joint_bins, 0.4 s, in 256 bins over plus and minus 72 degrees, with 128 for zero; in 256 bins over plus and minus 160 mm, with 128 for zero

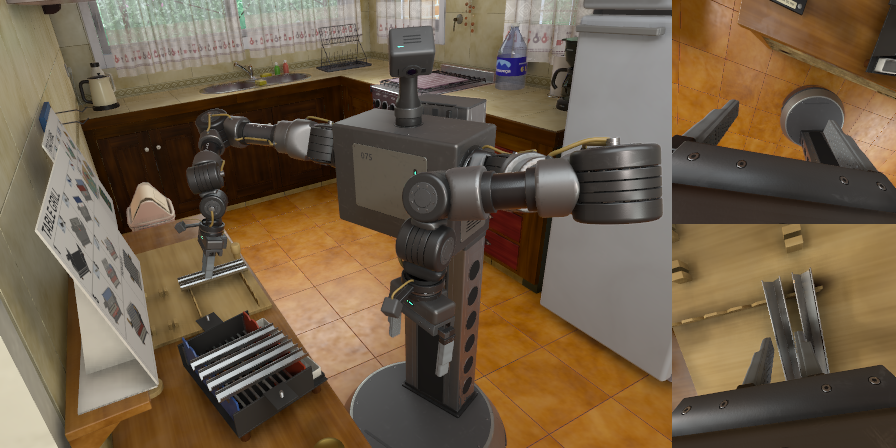R joints 110 75 -127 129 -67 -23 -20, 401 -470 66, 27 -10 -96, -35 -94 0, 28. L joints 122 45 -112 132 -73 14 -18, 421 279 204, 5 -4 -100, -23 -97 3, 110. Torso joints 684. Base. Camera 954 646 785, -62 -64 -45, -68 73 -8

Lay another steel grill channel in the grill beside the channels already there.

115 128 136 124 131 124 124 65 128 128 128 128 128 128 128 255 129 128 128 128
